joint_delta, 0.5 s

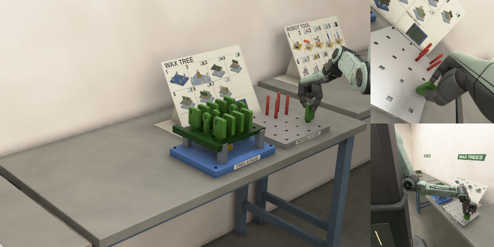R joints 105 14 77 24 -56 -49, 1 -586 71, -10 -10 -99, 42 -91 5, 11, tips 19 35 149, 21 77 150, 8 52 89, -13 48 80. Torso joints 824. Base. Camera 1071 1332 863, -26 -89 -38, -96 28 2

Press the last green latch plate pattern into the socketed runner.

R500498502500502498491t500507500i500495501m500500500r500500500 B500500500
